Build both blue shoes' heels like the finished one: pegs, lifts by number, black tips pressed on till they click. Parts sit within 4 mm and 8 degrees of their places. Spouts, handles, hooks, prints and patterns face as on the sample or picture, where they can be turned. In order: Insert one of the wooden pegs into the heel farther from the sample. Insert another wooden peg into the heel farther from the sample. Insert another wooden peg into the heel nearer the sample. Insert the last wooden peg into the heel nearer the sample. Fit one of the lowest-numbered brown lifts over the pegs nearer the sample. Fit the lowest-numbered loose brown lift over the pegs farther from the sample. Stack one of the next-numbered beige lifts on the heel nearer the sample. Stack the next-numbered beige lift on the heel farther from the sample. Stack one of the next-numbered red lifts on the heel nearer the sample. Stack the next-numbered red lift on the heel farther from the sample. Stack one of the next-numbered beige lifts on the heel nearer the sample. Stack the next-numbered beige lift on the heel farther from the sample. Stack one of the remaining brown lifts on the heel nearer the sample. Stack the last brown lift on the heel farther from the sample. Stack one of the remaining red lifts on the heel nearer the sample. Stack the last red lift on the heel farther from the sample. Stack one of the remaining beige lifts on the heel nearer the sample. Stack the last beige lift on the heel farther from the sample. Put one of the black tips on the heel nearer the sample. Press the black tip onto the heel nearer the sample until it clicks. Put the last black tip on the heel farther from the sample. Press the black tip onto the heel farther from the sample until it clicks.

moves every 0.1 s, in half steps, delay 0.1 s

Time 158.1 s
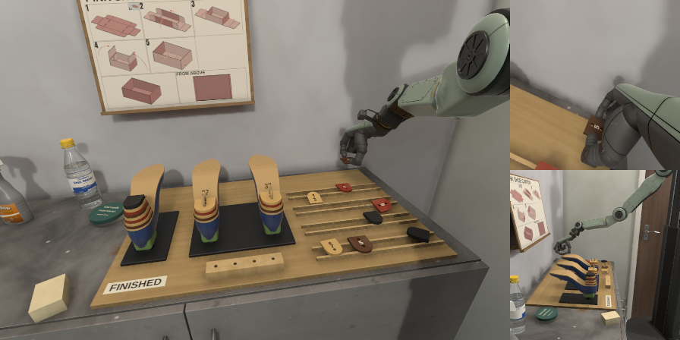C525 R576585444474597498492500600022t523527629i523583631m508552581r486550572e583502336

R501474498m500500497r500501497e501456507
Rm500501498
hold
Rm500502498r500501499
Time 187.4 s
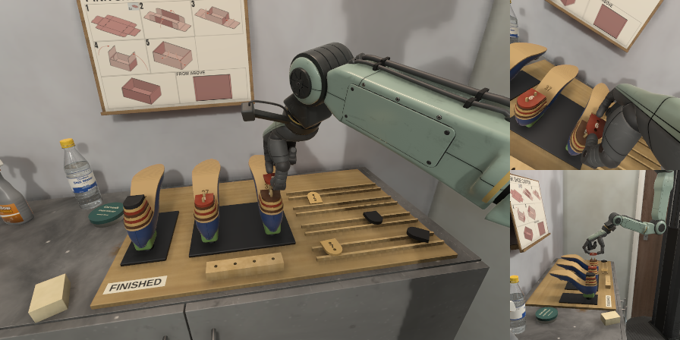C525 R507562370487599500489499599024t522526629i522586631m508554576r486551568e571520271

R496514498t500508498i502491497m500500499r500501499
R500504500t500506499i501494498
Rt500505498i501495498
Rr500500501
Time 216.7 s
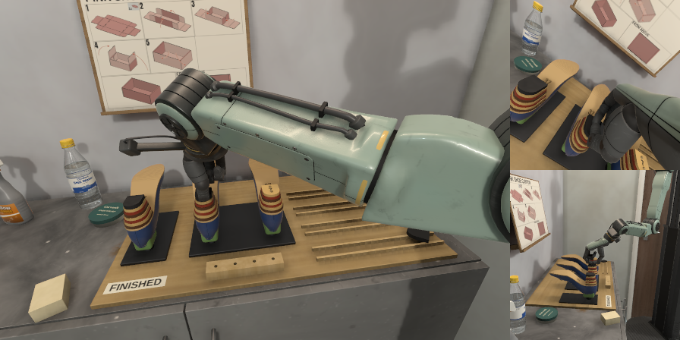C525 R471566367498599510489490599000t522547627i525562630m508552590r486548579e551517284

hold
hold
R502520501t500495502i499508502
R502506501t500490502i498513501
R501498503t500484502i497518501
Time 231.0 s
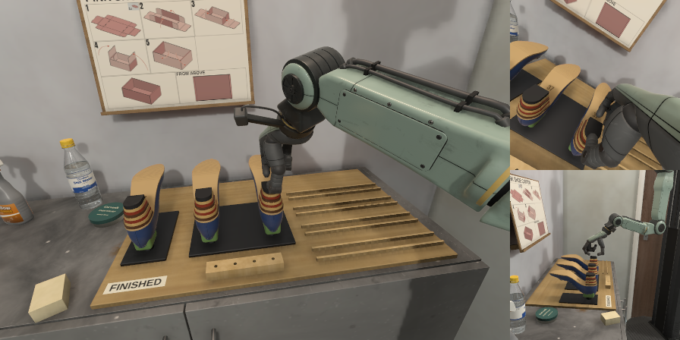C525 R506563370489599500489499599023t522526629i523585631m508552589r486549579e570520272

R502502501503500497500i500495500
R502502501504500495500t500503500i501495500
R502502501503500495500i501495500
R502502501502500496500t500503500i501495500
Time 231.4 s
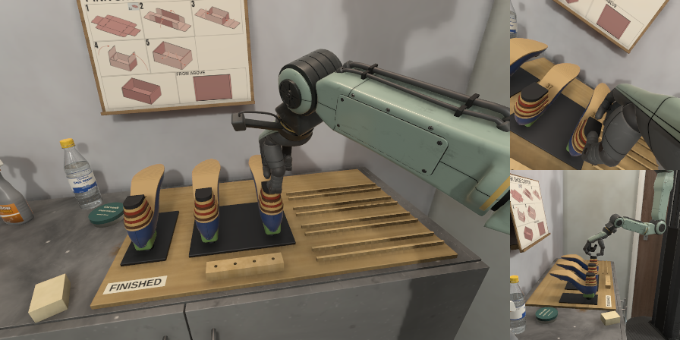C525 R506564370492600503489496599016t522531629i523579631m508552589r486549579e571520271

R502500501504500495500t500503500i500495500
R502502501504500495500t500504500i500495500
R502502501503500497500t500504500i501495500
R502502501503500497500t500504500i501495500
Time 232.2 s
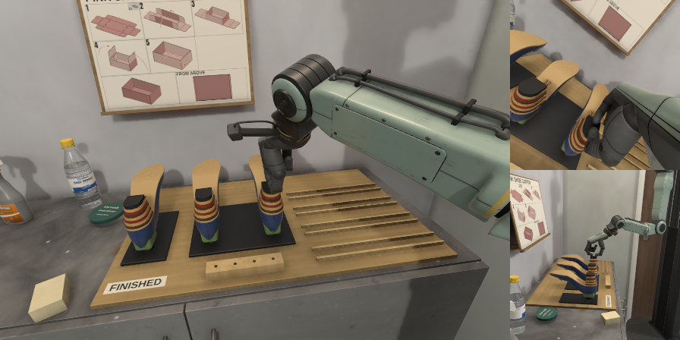C525 R508564371498600508488492599002t523539629i525567631m508552589r486549579e571520271

R502508501501500498500t500505500
R502510501t500505500
R500514500t500505500
R500520500t500504500i500499500
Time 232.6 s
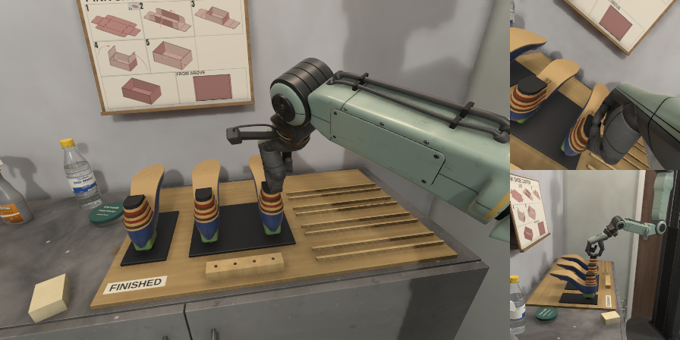C525 R508565371499600509488491599000t522543629i525563631m508552589r486549579e571520271

R500524500t500503501
R500528500t500503501
R500532500
R500534500
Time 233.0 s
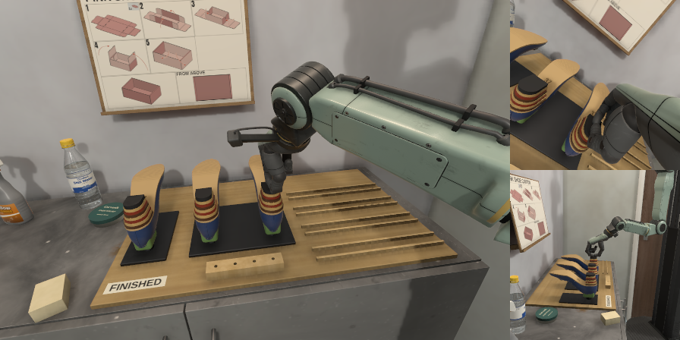C525 R508566371498600509488490599000t522547627i525563630m508552589r486549579e571520271

hold
R500532500
hold
R500530500t501497502i499506502
R500518500t501492503i499511502
R500506500t501487503i498516502
R499496502t501480505i497520502
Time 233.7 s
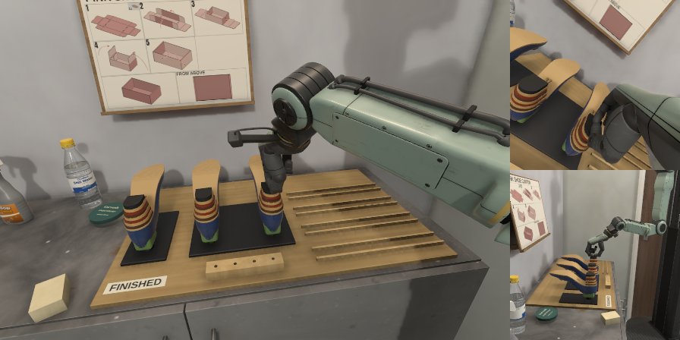C525 R508566371498600509488491599000t522548626i525565629m508552589r486549579e571520271

R501492498t501480501i497521500
R502494496499500502500t501477501i498513499
R499496497497500505500t500478499i499506500
R497496501497500505500t498492503i499503503
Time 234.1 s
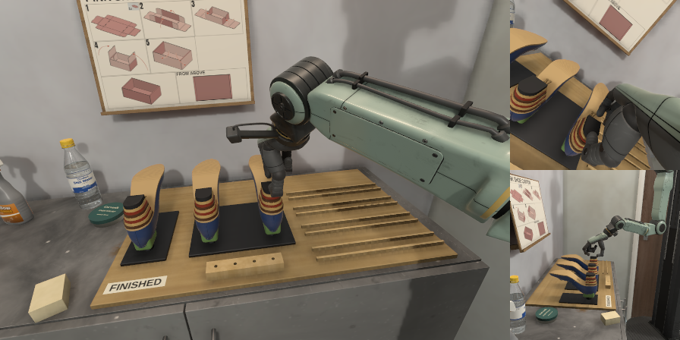C525 R507565371499600508488492599022t523529629i522587630m508552589r486549579e571520271

R497498501496500505500t498502502i499501503
R497498501495500506500
R497498501495500506500t500504501
R500498500496500505500
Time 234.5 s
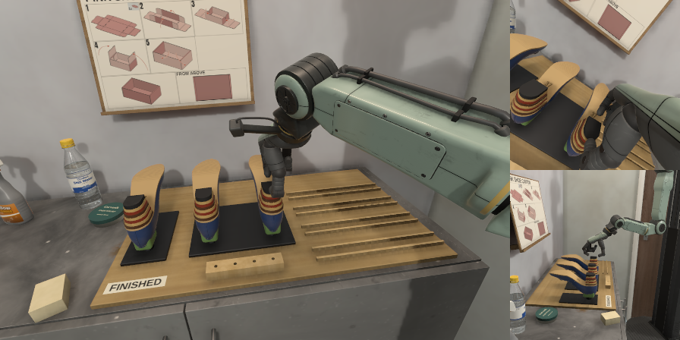C525 R507564371494600505488494599034t521519631i521592633m508552589r486549579e571520271

R498498499496500505500
R498498499495500506500
R497498501495500506500
R497498501496500505500
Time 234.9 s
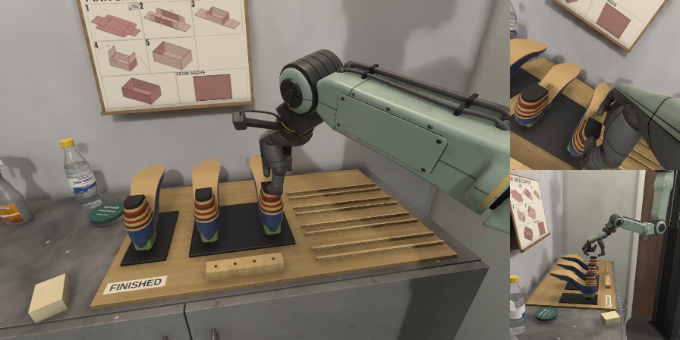C525 R506564370489599501489498599032t522521632i521591633m508552589r486549579e570520271

R498498499497498505500
R500498500
R500500500499500502500
R500500500
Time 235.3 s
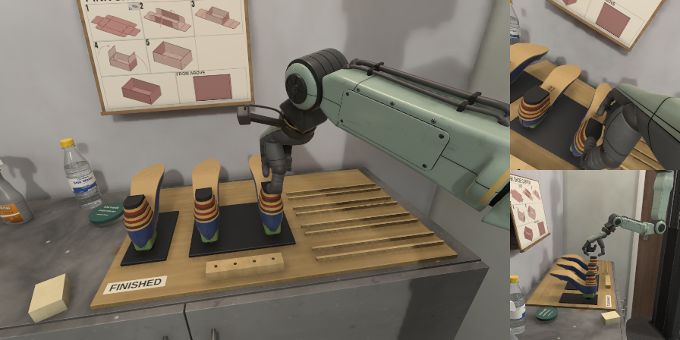C525 R506563370486599499488499599032t522521632i521591633m508552589r486549579e570520271

hold
R500502500t500502497i501498497
R500512500t500505497i501495498
R500520500i501495498
R500518500i500496500
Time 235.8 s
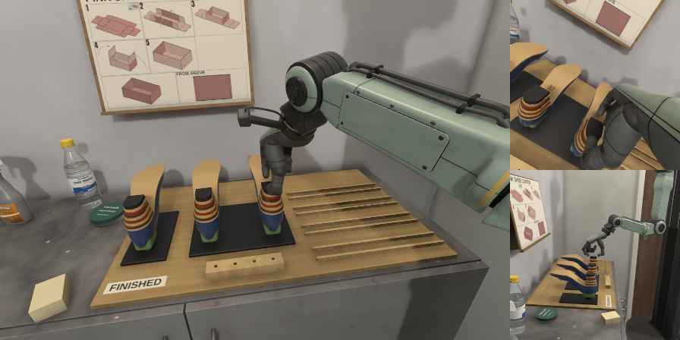C525 R506565370486599499488500599028t522524629i522588631m508552589r486549579e570520271

R500510500t501502500i501495500
Ri501495500
Rt501503500i501495500
Rt500501499i500498499
Rt500504498i500496498m500500498r500500498
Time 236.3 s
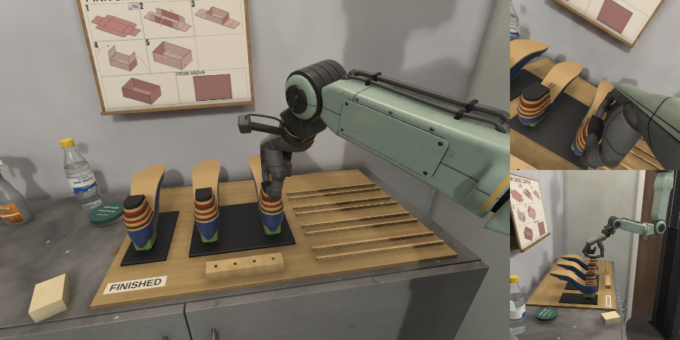C525 R506567370486599499488500599022t522526629i523583631m508552589r486549579e571520271

Rt500508498i501492497m500500496r500500496
Rt500509498i501491497
Ri502490497m500500496r500500497
Rt501509497m500500496r500500497
R500498500i502490496m500500496r500500497
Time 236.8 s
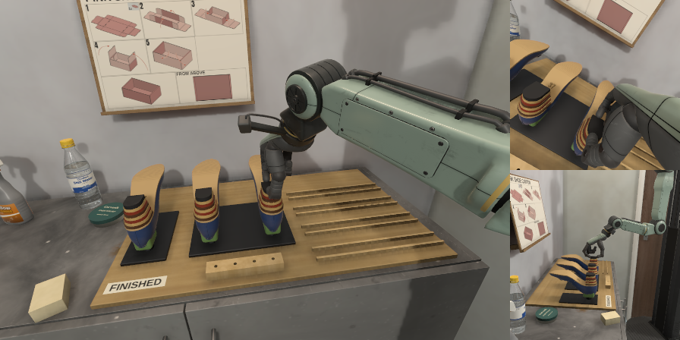C525 R506567370486599499488500599022t522527629i523584631m508552585r486549576e571520271

Rt500509497m500500496r500501497
R500496500m500500496r500501497
hold
Rm500500497r500501497
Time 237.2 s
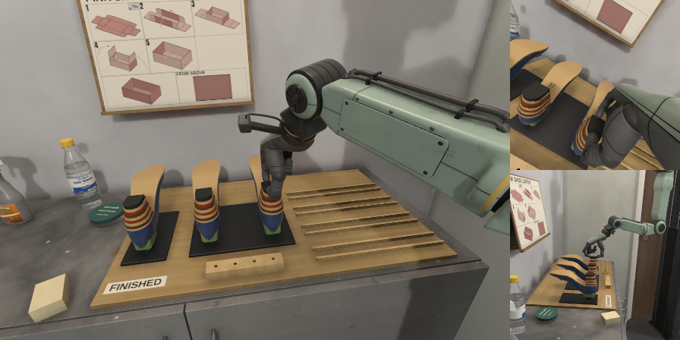C525 R506567370486599498488500599022t523527629i523583631m508553580r486549572e571520271

hold
Rm500501498r500501498
Rt500507497i501492497
R500496500t500502499i500497499m500500501r500500501
R500492500t500499500i500501500
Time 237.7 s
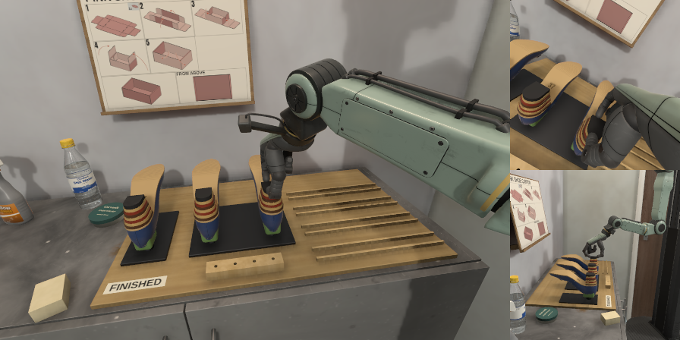C525 R506567370486599498488500599022t523527629i523583631m508553577r486551568e571520271

R500484500
R500474500t500498500i500502500
R502452496t500497500i500504500m500499503r500499502
R502428490t499495502i499506501m500499507r500498506
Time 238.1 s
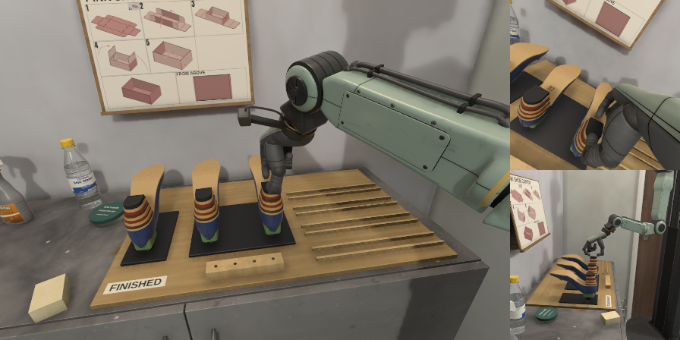C525 R506563370485599499488499599023t522526629i523584631m508553578r486551570e570520271

R502416472t497492507i498509506m500500507r500499507
R503418455t496493511i497506509m500501508r500499507
R507434446t496496507i498504507
R508454449t499498504i499503505m500500504r500499503
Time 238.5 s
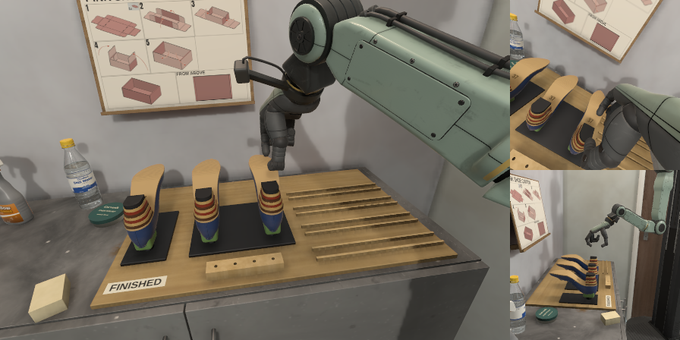C525 R506548366485599499488499599033t521520634i521592635m508552584r486549576e571520271

R505472460
R503484475r500500501
R501494487t501499500
hold
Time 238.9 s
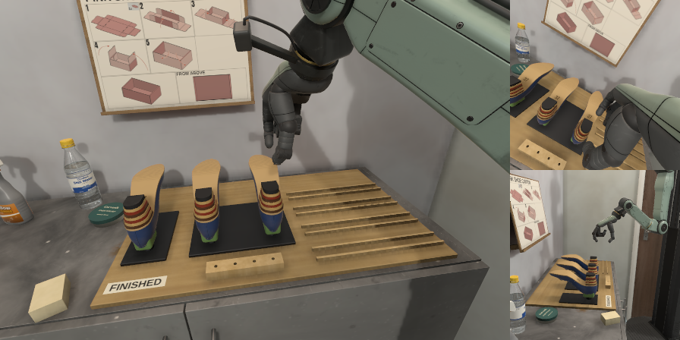C525 R508538356485599499488499599039t519517640i520597642m508552589r486548579e574520267

hold
hold
hold
hold
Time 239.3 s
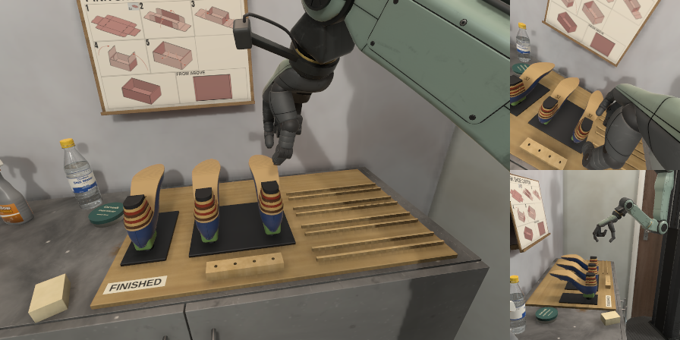C525 R508538355486599499488500599040t520516640i520597642m508552589r486548580e574520267

hold
hold
hold
hold
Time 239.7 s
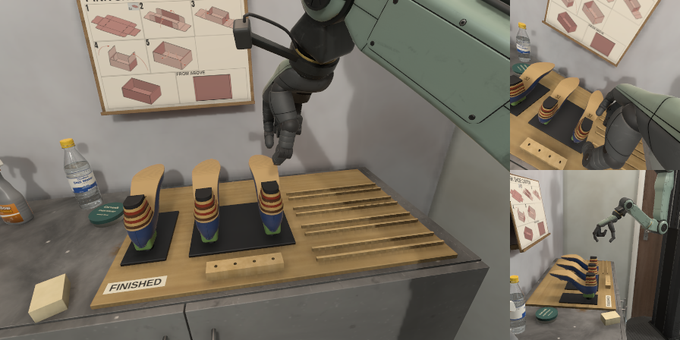C525 R508538355486599499488500599040t520516640i520597642m508552589r486548580e574520267

done
